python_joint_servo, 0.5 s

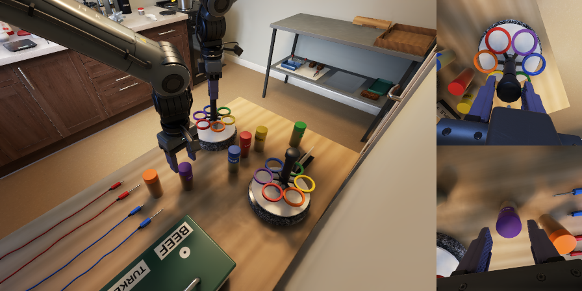R joints 84 34 -126 106 -53 -14 -22, 387 -195 128, 0 0 -100, 0 -100 0, 54. L joints 85 13 -115 123 -70 -18 71, 271 47 207, 0 0 -100, -80 60 0, 42. Torso joints 728. Base. Camera 738 -401 579, -50 50 -70, 71 70 -1
right.servo_j([1.475, 0.599, -2.193, 1.844, -0.932, -0.248, -0.381])
right.gripper.move(0.054)
left.servo_j([1.491, 0.223, -2.003, 2.145, -1.226, -0.308, 1.239])
left.gripper.move(0.042)
torso.move(0.728)
base.move(0.000, 0.000, 0.000)

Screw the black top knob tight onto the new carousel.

left.servo_j([1.504, 0.216, -2.017, 2.148, -1.212, -0.304, 2.077])
